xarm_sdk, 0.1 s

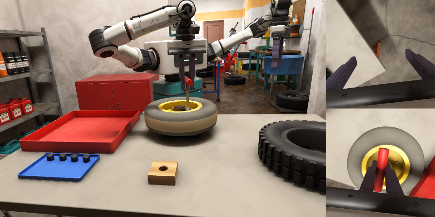R 398 -251 1042, 1 0 -100, -52 -85 0, 21. L 470 249 1078, 0 0 -100, -34 94 0, 128. Base. Camera 973 -776 1197, -78 55 -29, 59 80 -6
right.set_servo_cartesian([397.9, -251.4, 1041.6, -180.0, -0.4, -31.6])
right.set_gripper_position(138)
left.set_servo_cartesian([469.8, 249.3, 1078.2, 180.0, 0.2, -159.9])
left.set_gripper_position(850)
base.move(0.0, 0.0, 0.0)

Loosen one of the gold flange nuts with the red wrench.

right.set_servo_cartesian([397.9, -251.5, 1041.6, -180.0, -0.4, -3.1])
right.set_gripper_position(0)
left.set_servo_cartesian([469.7, 249.5, 1077.7, 180.0, 0.2, -159.9])
base.move(0.1, -0.1, 0.0)
